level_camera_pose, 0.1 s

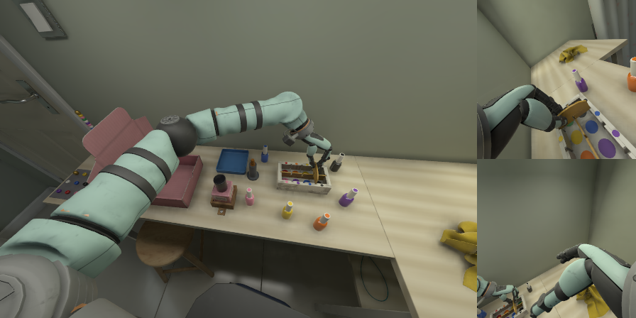R 310 71 66, -37 66 65, 89 4 46, 81, tips 13 -10 103, 18 89 104, 3 90 105. L 210 403 312, 3 97 -24, -99 6 12, 0, tips 13 -32 105, 19 -43 106, 4 -45 105. Base. Head 19 36. Camera 472, -6 75 66, 100 8 0
R577518266463566565589504546081t500500500i500500500m500500500 L552601328503597476401506512000t500500500i500500500m500500500 B500500500 E500500

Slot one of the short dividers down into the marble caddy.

Lt501492498i499505498m500503499 E500499
